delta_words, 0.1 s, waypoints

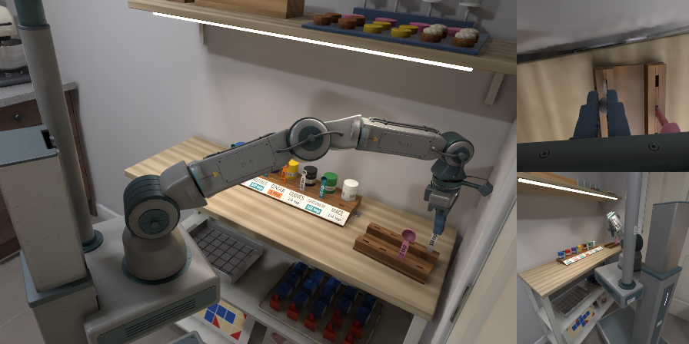R 509 593 768, 11 99 -9, -62 0 -78, 8. Base. Camera 1544, 3 50 86, 100 -6 0

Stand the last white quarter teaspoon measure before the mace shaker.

R left 16 up 23 away 14 tipaway 0 close 8 B501500501
